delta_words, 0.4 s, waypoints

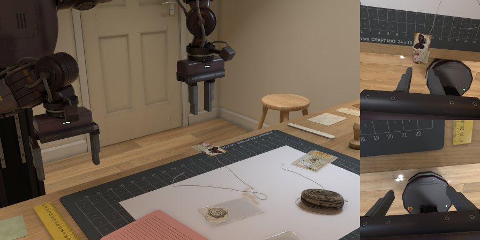R -249 362 749, 0 100 0, -83 0 -56, 110. L 45 285 899, 0 100 0, -83 0 -56, 32. Camera 1135, -1 33 94, 100 3 0

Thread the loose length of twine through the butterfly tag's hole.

done
